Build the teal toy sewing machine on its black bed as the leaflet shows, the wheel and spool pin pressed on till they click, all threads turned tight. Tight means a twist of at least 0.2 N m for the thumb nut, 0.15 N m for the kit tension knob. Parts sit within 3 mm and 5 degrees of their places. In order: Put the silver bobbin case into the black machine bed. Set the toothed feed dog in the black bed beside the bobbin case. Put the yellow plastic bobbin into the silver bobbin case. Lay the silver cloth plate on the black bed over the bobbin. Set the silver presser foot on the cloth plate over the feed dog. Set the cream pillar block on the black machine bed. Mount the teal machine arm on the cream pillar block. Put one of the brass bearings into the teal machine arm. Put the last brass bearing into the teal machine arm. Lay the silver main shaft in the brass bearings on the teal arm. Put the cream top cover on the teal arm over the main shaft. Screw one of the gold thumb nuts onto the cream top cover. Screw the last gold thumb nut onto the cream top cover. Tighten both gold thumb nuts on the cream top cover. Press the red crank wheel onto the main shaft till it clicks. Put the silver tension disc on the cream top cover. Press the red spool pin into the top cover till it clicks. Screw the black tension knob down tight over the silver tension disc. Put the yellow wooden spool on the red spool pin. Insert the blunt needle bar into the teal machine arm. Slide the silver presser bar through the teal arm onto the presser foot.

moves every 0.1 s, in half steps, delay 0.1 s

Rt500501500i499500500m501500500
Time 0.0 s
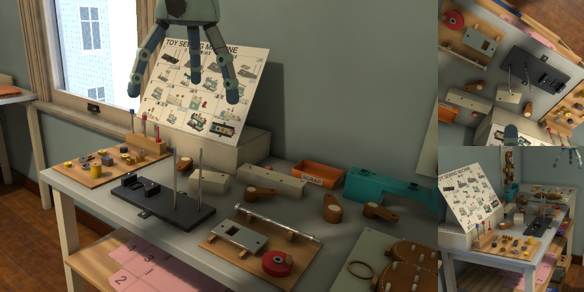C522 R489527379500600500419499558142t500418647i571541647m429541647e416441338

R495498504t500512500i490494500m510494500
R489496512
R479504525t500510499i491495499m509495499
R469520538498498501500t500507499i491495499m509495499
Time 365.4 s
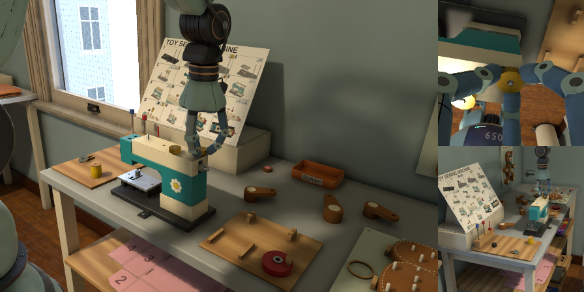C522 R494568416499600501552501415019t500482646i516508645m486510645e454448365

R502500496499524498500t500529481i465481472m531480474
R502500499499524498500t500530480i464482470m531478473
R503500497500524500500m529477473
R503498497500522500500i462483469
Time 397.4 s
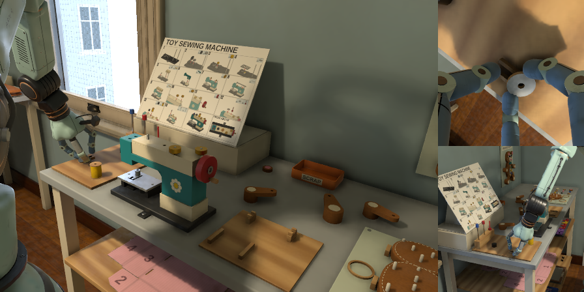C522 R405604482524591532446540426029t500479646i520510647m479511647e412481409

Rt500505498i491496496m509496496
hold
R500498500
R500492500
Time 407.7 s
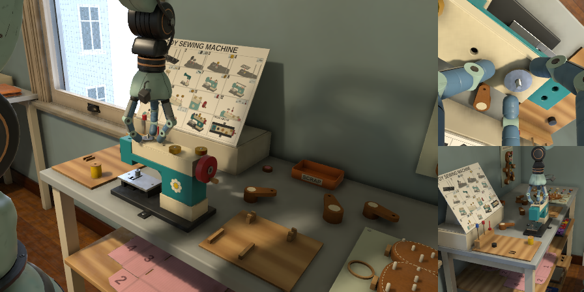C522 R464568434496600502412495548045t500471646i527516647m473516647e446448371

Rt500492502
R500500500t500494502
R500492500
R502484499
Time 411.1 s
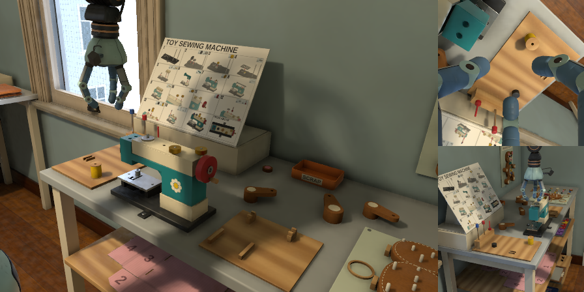C522 R432553451495600502412495548047t500468646i528516647m472516647e411444380

B495537499
B495536500
B496534500
B496532500
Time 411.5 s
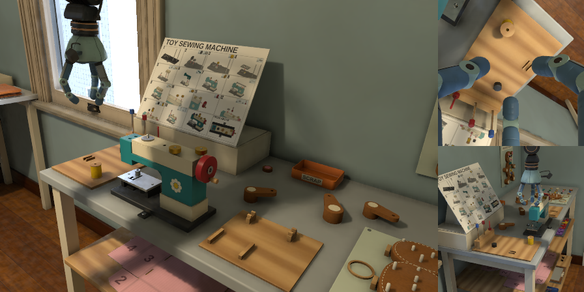C522 R418553459495600502412495548047t500468646i528516647m472516647e397444388

B496530499
B496527499
B497523500
B498520500
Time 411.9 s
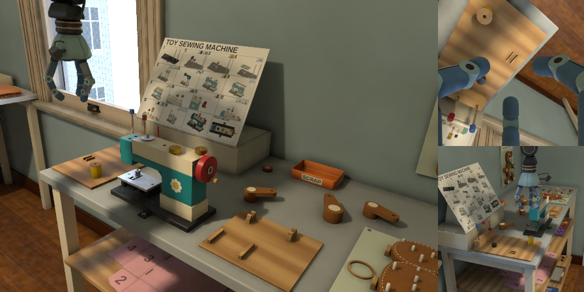C522 R407553464495600502412495548047t500468646i528516647m472516647e387444393

B498516500
B498512500
B499507500
hold
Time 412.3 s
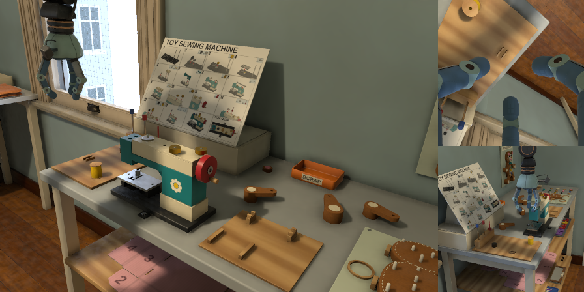C522 R402553467495600502412495548047t500468646i528516647m472516647e382444396

hold
hold
hold
hold
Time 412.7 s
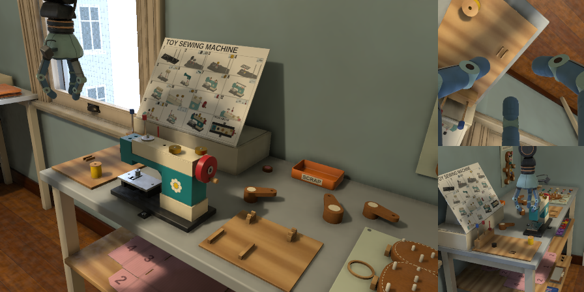C522 R403553467495600502412495548047t500468646i528516647m472516647e382444396

R512498508500496500500t500512500i489494500m511494500
R528500518500494500500
R547514531499490498500t500512500i489494500m511494500
R563528544500486497500t500503499i496498498m504498498
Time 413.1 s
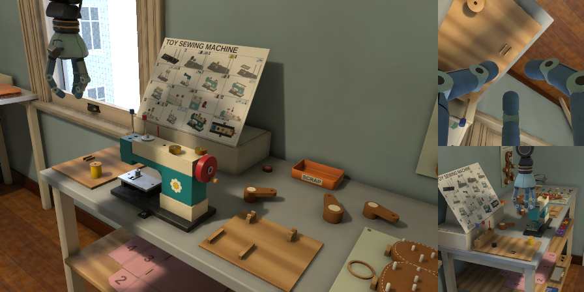C522 R408554471495600502410495544025t500480647i518510647m482510647e384446400

R574538550500484497500t500506498i492496497m508496497
R577540550500484497500t500501499i498499499m502499499
R577540550500486497500t500504499i495497498m505497498
R575540552500486497500t500504499i495497498m505497498
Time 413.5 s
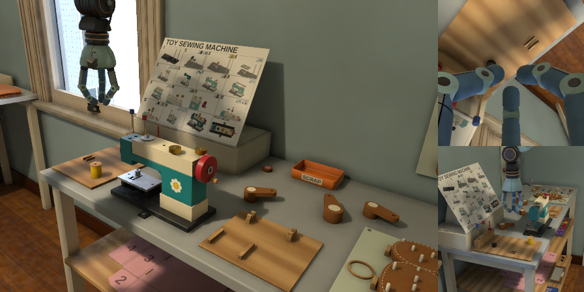C522 R424563481496600501406496533015t500484645i513508645m487508645e393456414

R578540552500484497500i495497498m505497498
R577540550500484497500t500498502i503502503m497502503
R577540550500484497500t500499501i502501501m498501501
R576540553500484497500t500497501i504502502m496502502
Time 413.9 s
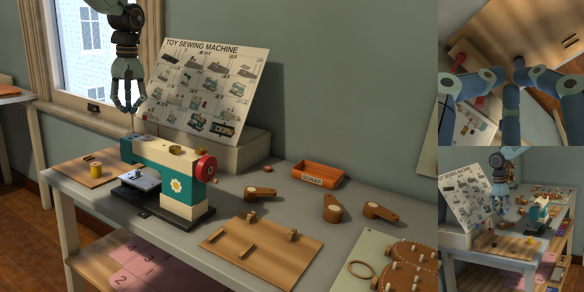C522 R441571492497600500402498522012t500485646i512507645m488507645e403470425

R572538551502486496500t500499501i502501501m498501501
R567538545502486496500
R546536529502490499500
R524534516500494500500
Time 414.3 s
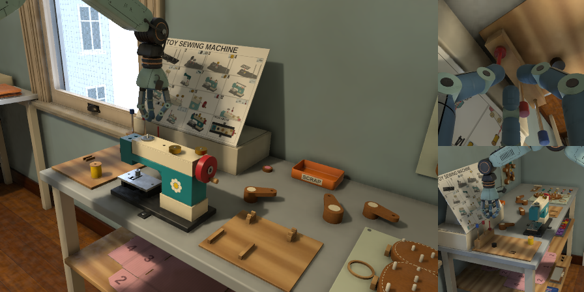C522 R455580502498600499401499512015t500484647i513508646m487508646e412486434

R508518506
hold
R499500498502500499500
hold
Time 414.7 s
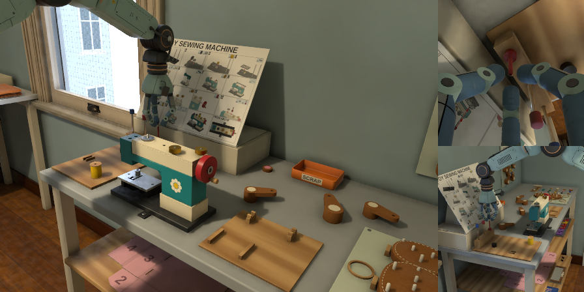C522 R456582502499600499401499511015t500484647i513508646m487508646e412488434

hold
R501512502
R501528502
R500540500
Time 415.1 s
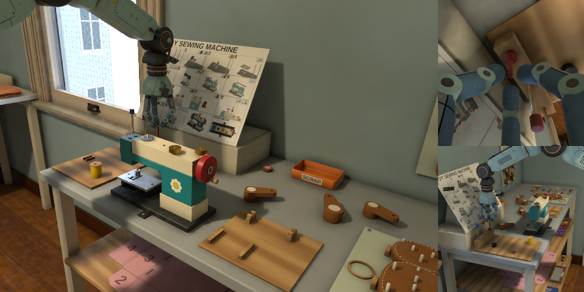C522 R456586502499600500401499511015t500484647i513508646m487508646e413489435

R500542500
R500534500
R500526500
R500514500
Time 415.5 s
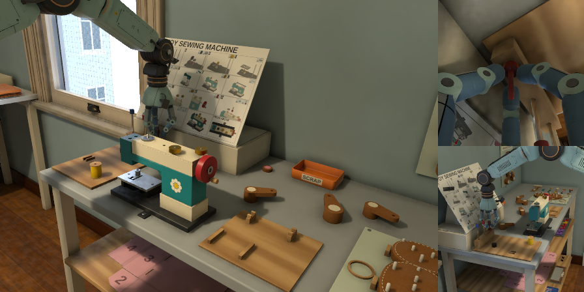C522 R456592502499600500401499511015t500484647i513508646m487508646e414493436

hold
hold
Rt500505500i497498501m504498501
hold
Rt500506500i496498500m504497500
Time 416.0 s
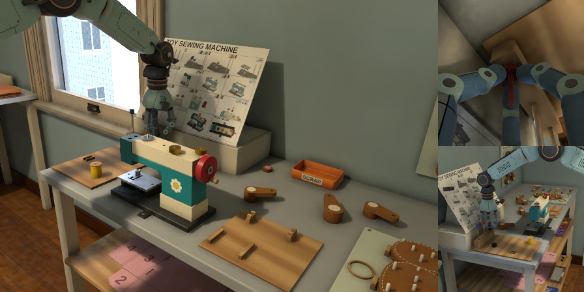C522 R456593502499600500401499511010t500488647i512507647m489507647e414493437

Rt500505500i495497500m506497500
Rt500505500i495497500m505497500
Rt500505500i495497500m505497500
Rt500505497i493496495m507496495
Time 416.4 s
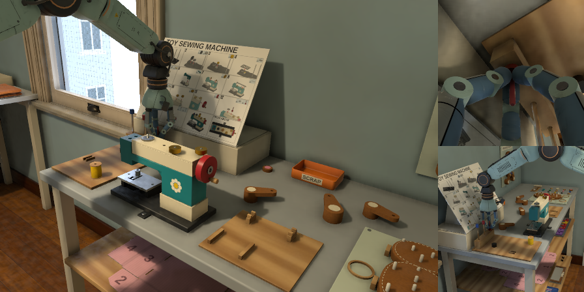C522 R456593502499600500401499511002t500492648i509505648m492505648e414493436

Rt500509494i487493491m513493491
Rt500513491i483490487m517490487
hold
Ri483491489m516491489
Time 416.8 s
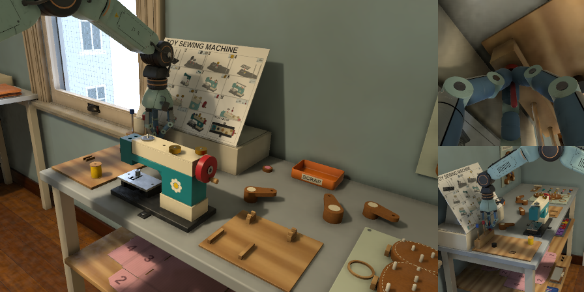C522 R456593502499600500401499511000t500494646i508504647m493503647e414493437

Rt500511494m516492489
hold
hold
hold
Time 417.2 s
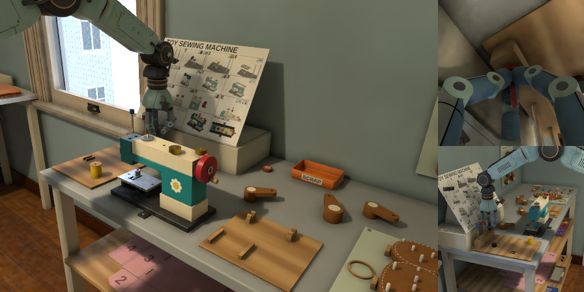C522 R456593502499600500401499511000t500493646i508504647m493503646e414493437

hold
R500498500
R500492500
R500484500
R500478500
R500478500
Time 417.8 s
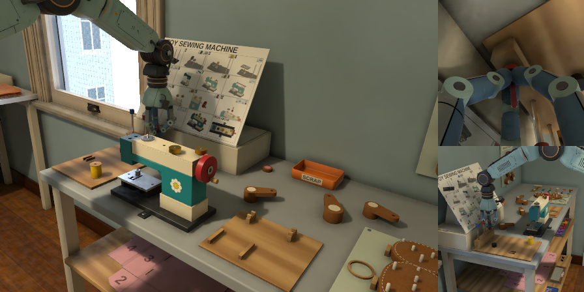C522 R456590502499600500401499511000t500493646i508504647m493503646e413491436

R500486500
R500494500
hold
hold
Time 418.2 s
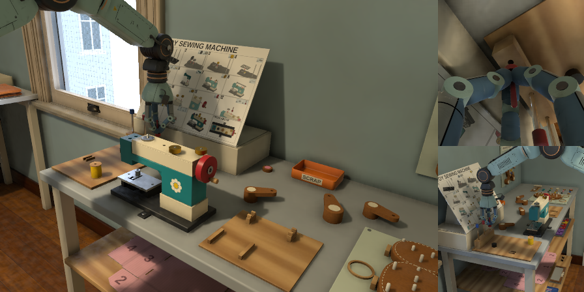C522 R456588502499600500401499511000t500493646i508504647m493503646e413490436

R500478494500504500500
R503454485497508500500
R509444458497512500500i483492489m517493489
R516446429497516500500
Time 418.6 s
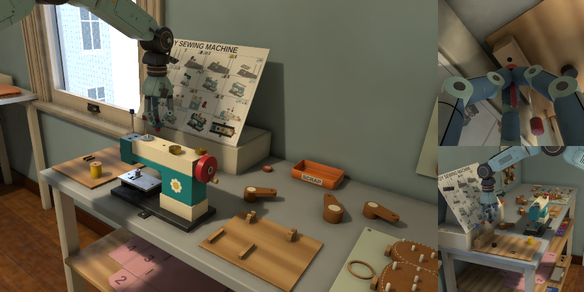C522 R457580498499600499401500516000t500493646i508504647m493503646e412484432

R520454409497518500500
R521462404496518501500
R522464403496516501500
R523464400496518501500
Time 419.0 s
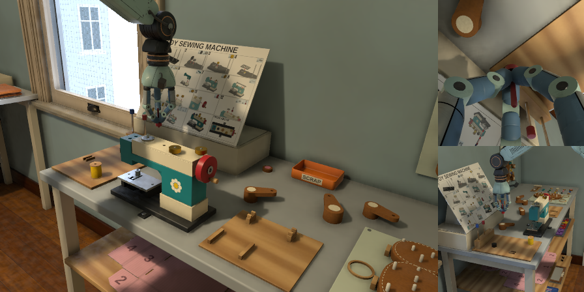C522 R461571478499600497404500529000t500493646i508504647m493504646e412470420

R521466401496518501500
R523466400496518501500
R523466400496516501500
R521466401496516501500
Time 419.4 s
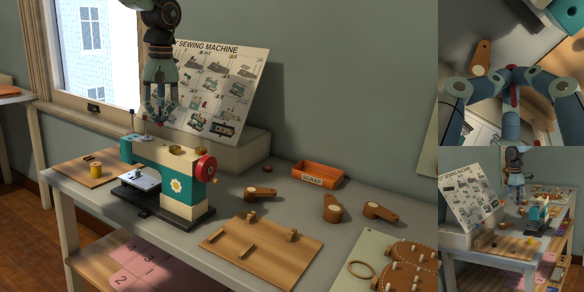C522 R466563456498600495409500542000t500493646i508504647m493504646e410460408

R522466403496518501500
R523468400496518501500
R522482403496518501500i482493488
R519500414496520501500
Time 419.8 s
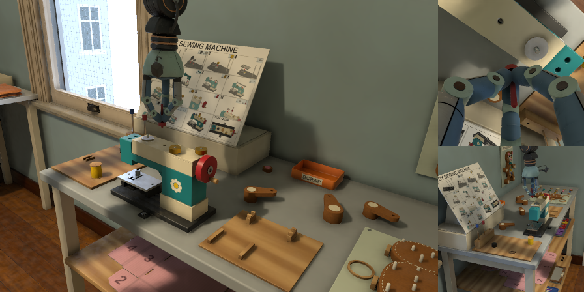C522 R471557432496600494416500555000t500494646i508504646m493504646e408454397

R511522448497516500500
R506536479497508500500
R502528496497504500500
hold
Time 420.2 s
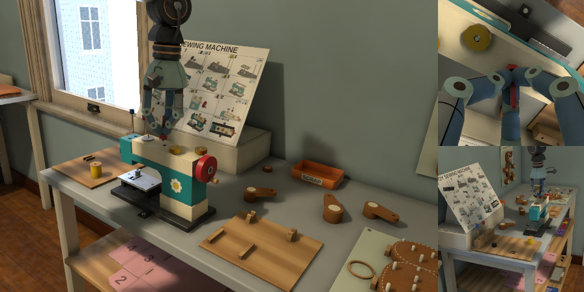C522 R472563427496600492420501560000t500494646i508504646m493504646e410454396

hold
hold
R501508502t500516490i476488482m524489482
R503514500t500518489i474487480m526488480
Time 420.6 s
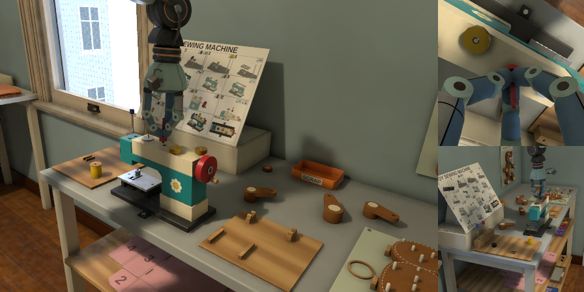C522 R472563427496600492420501560000t500494646i508504646m493504646e411455396

R503516500i473487479
R500516500m526488480
R499518498
R499524496
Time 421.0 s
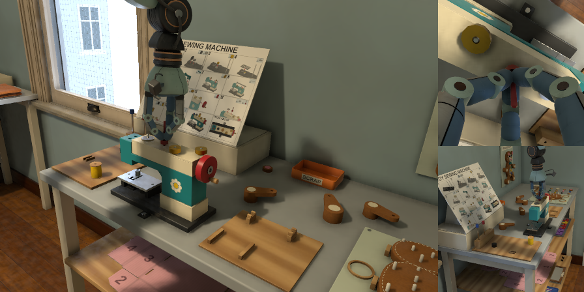C522 R473565428496600493420501560000t500494646i507505646m494503646e412455397

R499528496t500518488i475485480m525486480
R499530496
hold
R499526498
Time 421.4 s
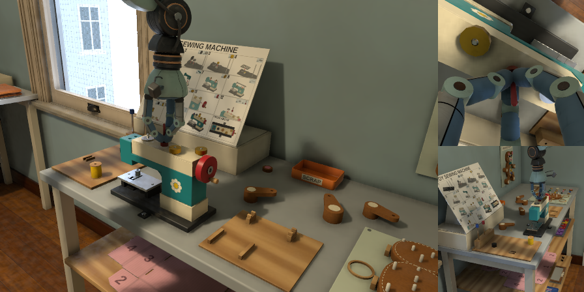C522 R473566428497600493420501560000t500494645i507505646m494502645e412456397

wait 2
R500518497
R500510497
R499504498
R499496498
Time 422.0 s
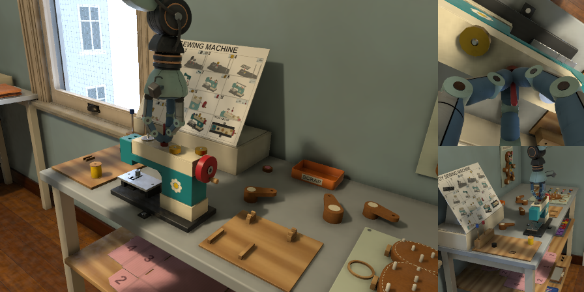C522 R473566428496600493420501560000t500494645i508504646m494502645e412456397

hold
hold
R499496498t500514492i480489487m520493487
Rt500505497i494496496m508499496
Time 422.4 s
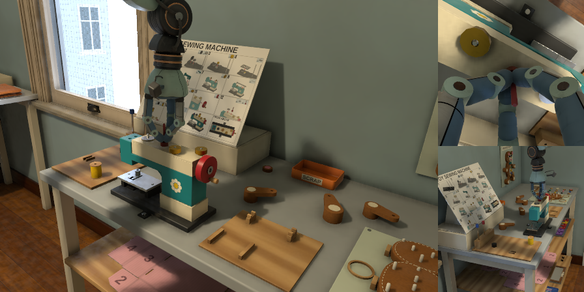C522 R473566427496600492420501560000t500495645i506505646m493498645e412456397

Rt500498500i502500500m500504501
Rt500496500i504500500m498505501
Rt500495500i505501500m496506501
Rt500487501i511505500m489511501
